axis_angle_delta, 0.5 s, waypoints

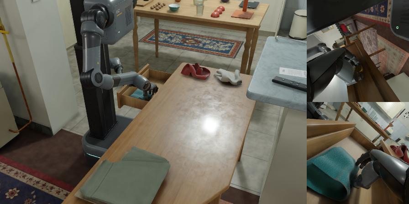R 258 18 625, 0 15 -99, 5 99 15, 49, tips 17 15 124, 27 80 125, 6 80 125, -16 80 121. L 81 108 633, 96 -5 -29, 5 100 0, 14, tips 16 -29 123, 25 -63 125, 6 -55 125, -13 -53 121. Base. Camera 884 -1415 1657, -32 76 -57, 93 38 -1

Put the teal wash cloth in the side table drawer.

right position: 0.1 -0.2 -0.1; rotation: -1.00 0.07 -0.01 1.2; gripper: 6.9; thumb: 0.0 -1.2 -0.1; index: 0.1 0.9 -0.1; middle: 0.0 0.6 -0.1; ring: -0.1 0.6 0.0
left position: -0.2 -0.2 0.0; rotation: 0.04 0.99 0.13 0.2; gripper: 0.0; thumb: 0.6 -3.2 -1.4; index: -0.2 2.0 -0.8; middle: 0.0 1.0 -0.5; ring: -0.1 -0.1 0.0
base: 0.0 0.0 0.0
